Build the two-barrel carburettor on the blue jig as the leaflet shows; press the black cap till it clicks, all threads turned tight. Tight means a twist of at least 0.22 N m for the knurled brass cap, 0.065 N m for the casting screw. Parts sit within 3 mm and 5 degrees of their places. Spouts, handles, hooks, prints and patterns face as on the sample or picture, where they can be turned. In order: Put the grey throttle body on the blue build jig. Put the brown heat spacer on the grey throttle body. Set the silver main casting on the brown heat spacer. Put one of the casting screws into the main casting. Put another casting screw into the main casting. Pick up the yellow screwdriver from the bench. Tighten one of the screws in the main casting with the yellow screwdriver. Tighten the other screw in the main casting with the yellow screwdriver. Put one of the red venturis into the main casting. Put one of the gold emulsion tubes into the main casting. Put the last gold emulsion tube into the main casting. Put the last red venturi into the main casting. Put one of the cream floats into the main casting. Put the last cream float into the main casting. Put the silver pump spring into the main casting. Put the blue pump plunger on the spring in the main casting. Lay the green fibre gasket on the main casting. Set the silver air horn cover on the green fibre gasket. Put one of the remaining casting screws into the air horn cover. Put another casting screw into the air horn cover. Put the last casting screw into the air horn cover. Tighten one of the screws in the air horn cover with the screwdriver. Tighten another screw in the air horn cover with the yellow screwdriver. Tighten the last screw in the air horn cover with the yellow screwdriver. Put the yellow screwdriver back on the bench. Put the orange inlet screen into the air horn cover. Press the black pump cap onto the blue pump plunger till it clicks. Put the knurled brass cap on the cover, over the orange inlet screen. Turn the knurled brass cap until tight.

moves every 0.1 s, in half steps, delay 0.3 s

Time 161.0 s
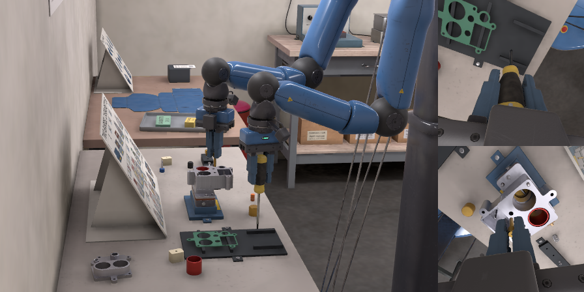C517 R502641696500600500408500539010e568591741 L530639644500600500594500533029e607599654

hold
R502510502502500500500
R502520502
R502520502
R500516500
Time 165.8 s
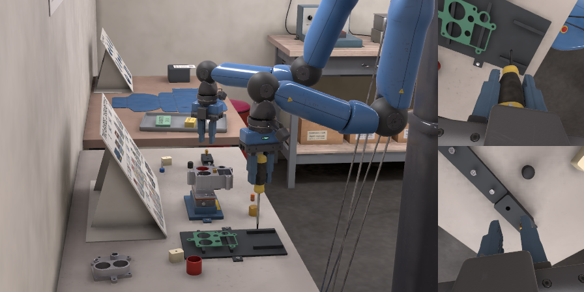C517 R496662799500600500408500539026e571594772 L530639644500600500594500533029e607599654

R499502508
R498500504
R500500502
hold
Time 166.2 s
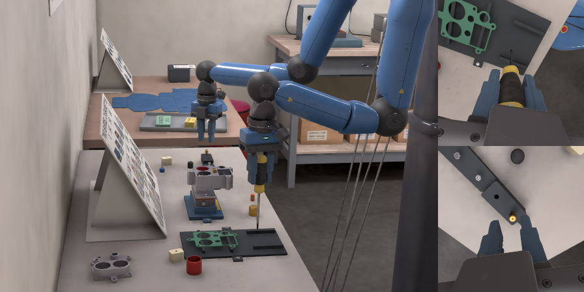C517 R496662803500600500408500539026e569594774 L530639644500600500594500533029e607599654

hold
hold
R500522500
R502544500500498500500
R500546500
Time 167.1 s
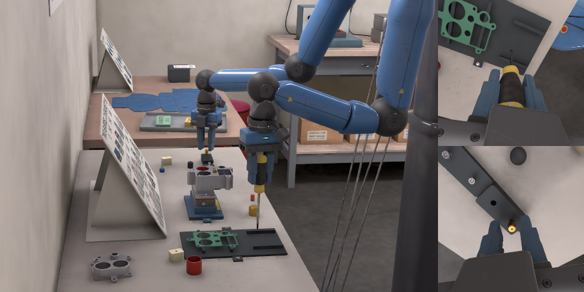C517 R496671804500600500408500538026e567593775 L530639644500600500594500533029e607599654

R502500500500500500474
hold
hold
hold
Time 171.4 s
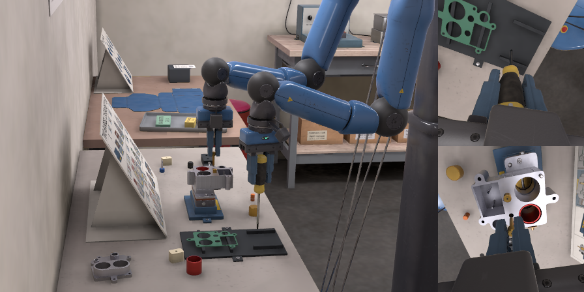C517 R502644704500600500401500488010e570593745 L530639644500600500594500533029e607599654

hold
hold
R500508500
R500516500
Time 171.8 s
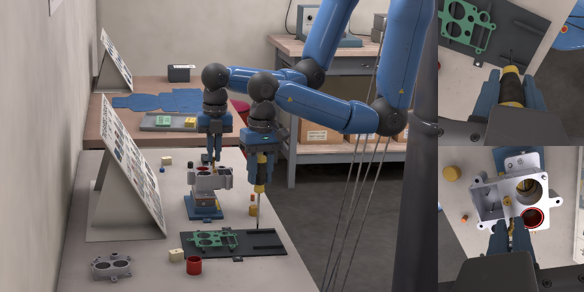C517 R502646704500600500401500488010e570593745 L530639644500600500594500533029e607599654

R502518500
R502518500
R500518500
R500516500
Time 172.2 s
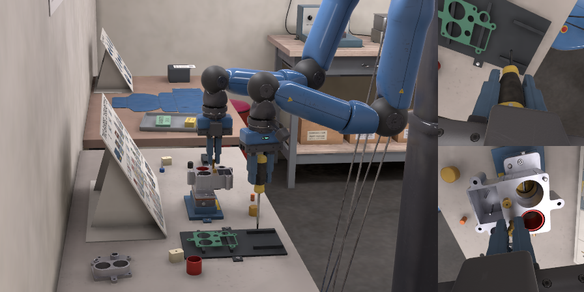C517 R502649704500600500401500488010e570593745 L530639644500600500594500533029e607599654

R500510500
hold
hold
R502502502502500500510
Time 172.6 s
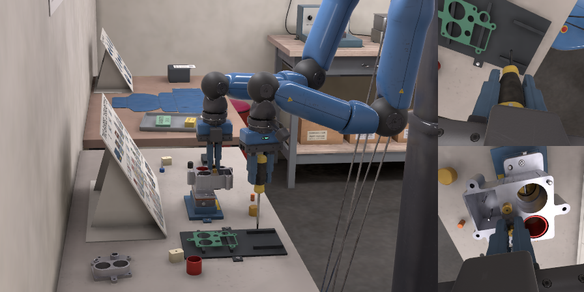C517 R502652704500600500401500488010e570593745 L530639644500600500594500533029e607599654

R502502500502500500507
R500502500
hold
R500494500
R502478500
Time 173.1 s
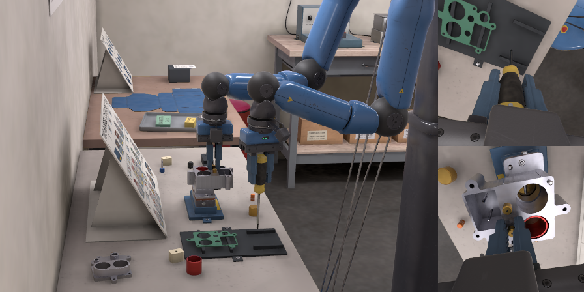C517 R502652704500600501401500488020e570593745 L530639644500600500594500533029e607599654

R502464500
R500466500
R500476500
R500486502
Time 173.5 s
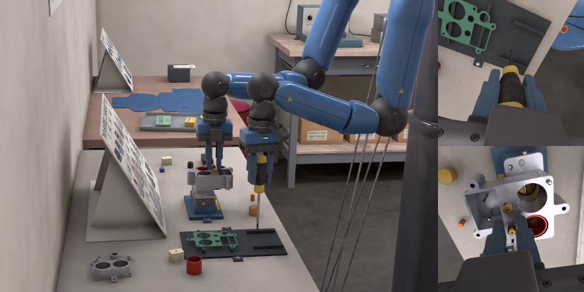C517 R502649704500600501401500488017e570593745 L530639644500600500594500533029e607599654

R498490500
hold
hold
hold
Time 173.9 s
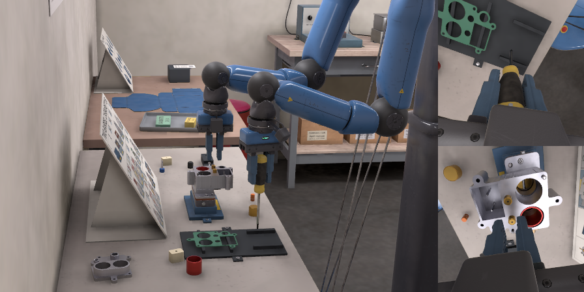C517 R502645704500600501401500488017e570593745 L530639644500600500594500533029e607599654

B502502503
B507510511
B513523521
B520535532
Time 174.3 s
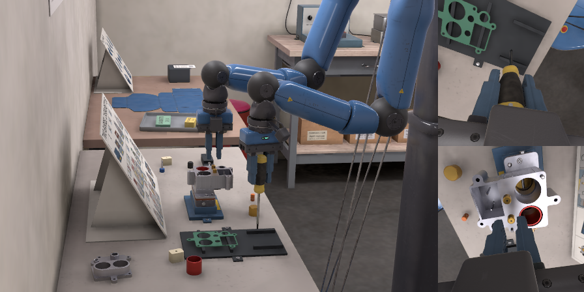C517 R501644704500600501401500488017e570593744 L530639644500600500594500533029e607599654

R497502486 B524544541
B527551547
B528554549
B528552549
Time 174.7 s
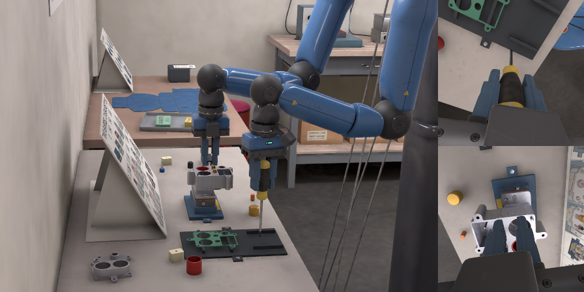C517 R497644679500600500402500479017e561593724 L531639622500600499591501542029e606599638

B526548546
B522541540
B518533532
B512522522
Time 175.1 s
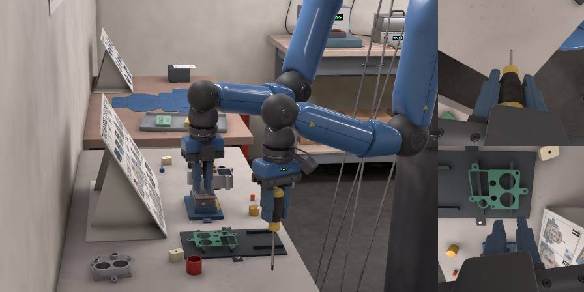C517 R495644633500600501407500464017e552593689 L537640581500600500584500555029e609599611

B506511511
hold
hold
hold
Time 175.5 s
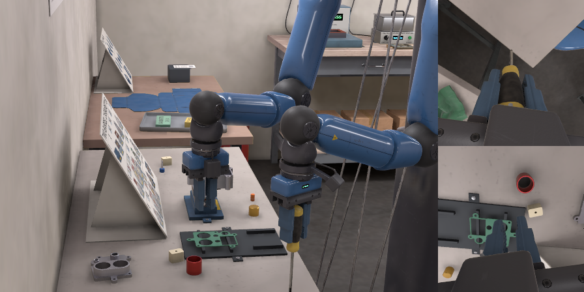C517 R497644612500600501409500458017e549593673 L542640563500600501580500561029e612599598

hold
hold
hold
hold
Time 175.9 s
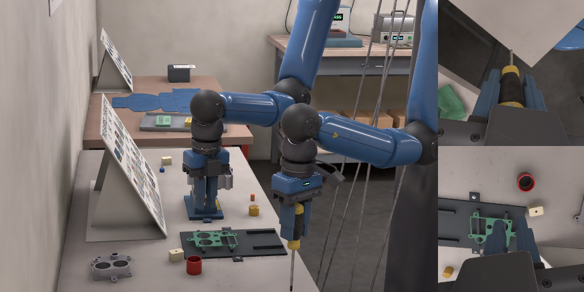C517 R497644615500600500409500458017e549593673 L542639566500600499580500560029e612599599

hold
hold
R493522496500502500535
R485548484
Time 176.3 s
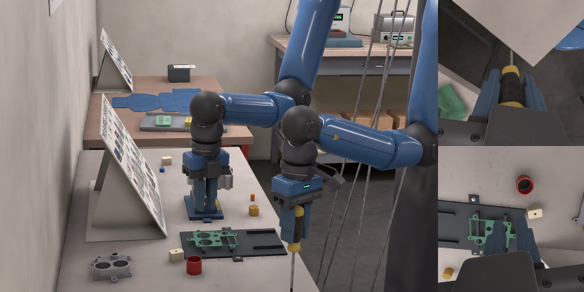C517 R497644613500600501409500458017e549593673 L542640564500600500580500561029e612599598

R481562475500504500500
R480566471498506500500
R485552478
R489534487
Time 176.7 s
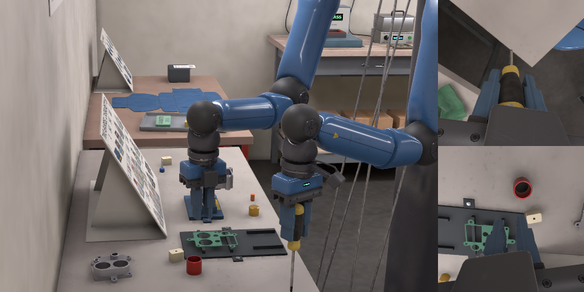C517 R494653611500600501409500459025e547591670 L542639565500600500580500560029e612599599

R493520494500502502500
R497512497
R499508498
R499506498
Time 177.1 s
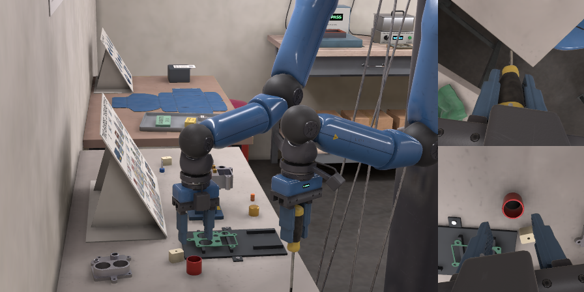C517 R491662607500600501408500461052e543588666 L542639565500600500580500561029e612599599

hold
hold
hold
hold
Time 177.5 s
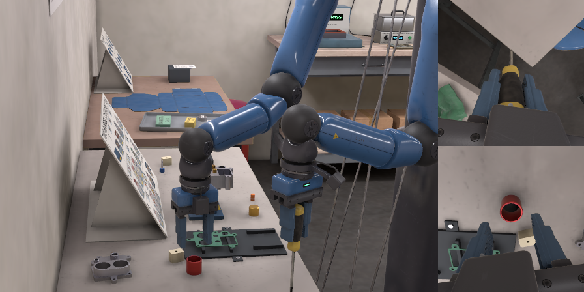C517 R491663606500600500408500462052e543588665 L542639565500600500580500561029e612599599

R502526500
R502550499
R500552498
R499538498498500500500
R500522500
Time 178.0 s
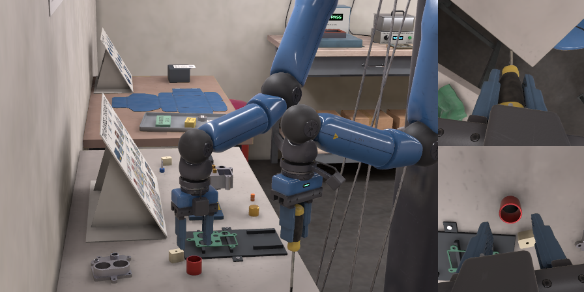C517 R491668606500600500408500462052e541587664 L542639565500600500580500561029e612599599

hold
hold
R501498502500500500496
hold
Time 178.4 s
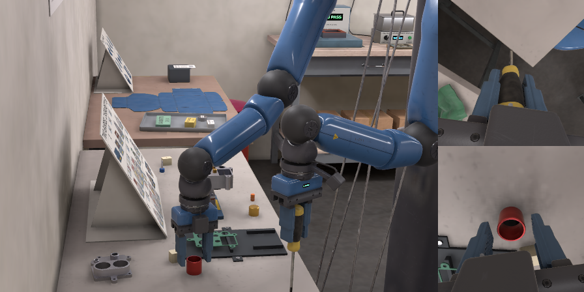C517 R491675606500600500408500462052e540585662 L542640565500600500580500561029e612599599

R500500500
hold
R500500500500500500496
R500500500
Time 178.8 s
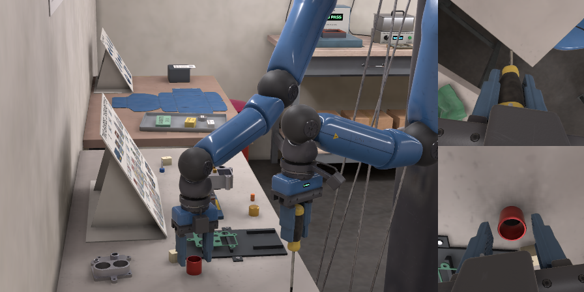C517 R491675606500600500408500462052e540586662 L542639565500600500580500561029e612599599

R500500500500500500496
hold
R500498500500500500496
hold
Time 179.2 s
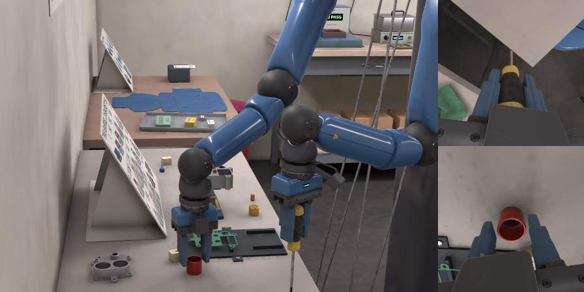C517 R491675606500600500408500462040e540585662 L542639565500600500580500561029e612599599

R500500500500500500496
hold
R502500500500500500496
hold
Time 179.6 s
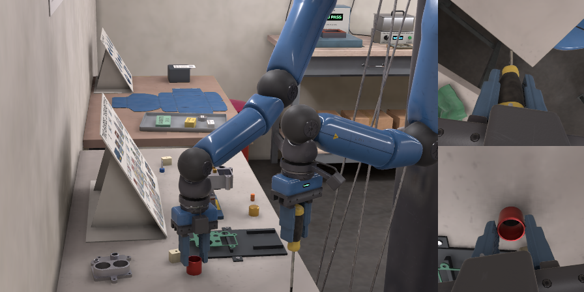C517 R491675606500600500408500462035e540585662 L542639565500600500580500561029e612599599

R500500500
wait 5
R500500498
hold
hold
hold
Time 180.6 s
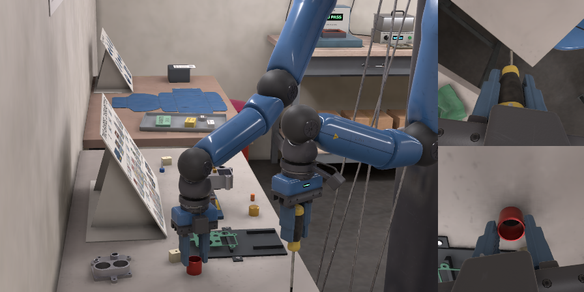C517 R491675606500600500408500462035e539585662 L542639565500600500580500561029e612599599

R502492500
R501478504500502500500
R501456523500512500500
R501440548500526500500
R505442581500538500500
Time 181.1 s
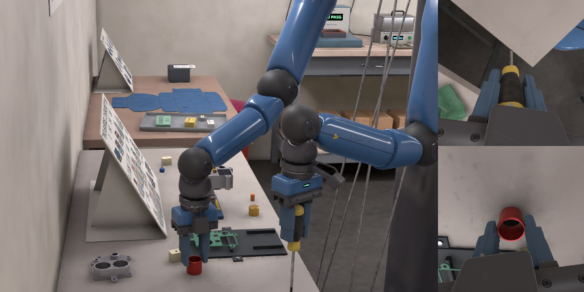C517 R491673606500600500408500462035e541586663 L542639565500600500580500561029e612599599

R505450608500548500500
R506458621500556498500
R505462625502560499500
R505464625502564499500
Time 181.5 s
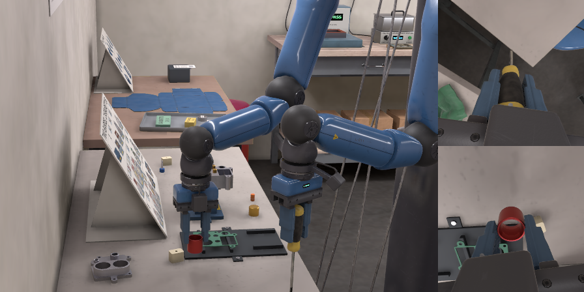C517 R492662619500600499401499483035e550594678 L542639565500600500580500561029e612599599

R506464623502566500500
R506462623502564500500
R506462623502564499500
R505464625502562499500
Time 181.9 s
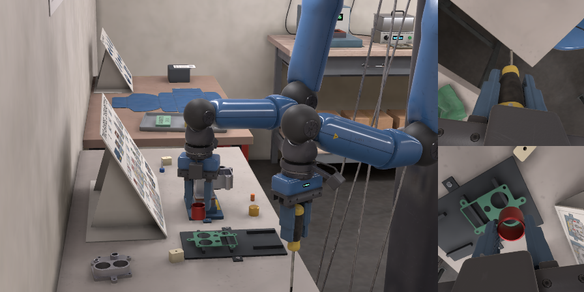C517 R493654642500600499403500523035e558598689 L542639565500600500580500561029e612599599

R506466623502558500500
R505468616502552500500
R504476604502544499500
R504488579502532499500
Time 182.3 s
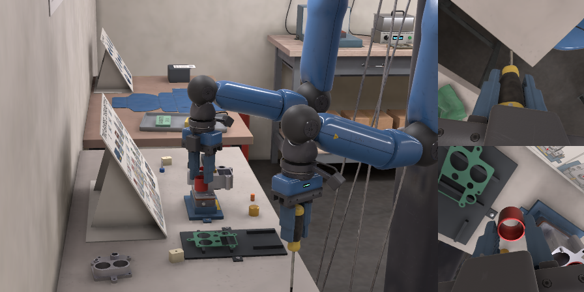C517 R494645672500600499428500569035e570600698 L542639565500600500580500561029e612599599

R504500554502520500500
R501506531502510500500
R500510516500506500500
R500508508500504500500
